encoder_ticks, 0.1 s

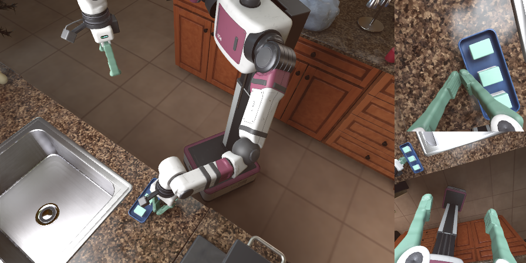R joints 113 6 7 -156 115 -158, 527 17 382, 0 0 -100, 0 -100 0, 100. L joints 29 37 70 -151 82 25, 542 367 16, 33 12 -94, 47 -88 5, 0. Torso joints 850. Camera 576 651 903, -27 -48 -83, -90 43 4
3338,2112,2128,269,3352,247,100,2379,2464,2841,329,2979,2334,0,850

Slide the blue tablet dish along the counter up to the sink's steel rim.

3340,2112,2124,270,3350,246,100,2405,2438,2817,313,2976,2302,0,850
